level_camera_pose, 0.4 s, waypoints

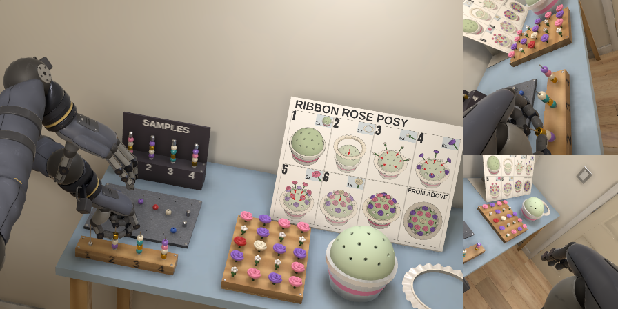R -150 800 1088, 0 100 0, 98 0 17, 96, tips 15 -12 123, 21 106 124, 4 106 125, -13 107 122, -28 104 102. L -130 1110 1290, 0 100 0, -94 0 -34, 2, tips 17 -34 106, 18 -57 108, 7 -44 68, -10 -41 61, -22 -41 55. Camera 1162, 6 56 83, 99 -11 0
R463700522500600500598500517096t500500500i500500500m500500500r500500500l500500500 L467778573500600500406500466002t500500500i500500500m500500500r500500500l500500500

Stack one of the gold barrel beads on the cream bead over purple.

L467779572500600500406500466007t500503500i500497500
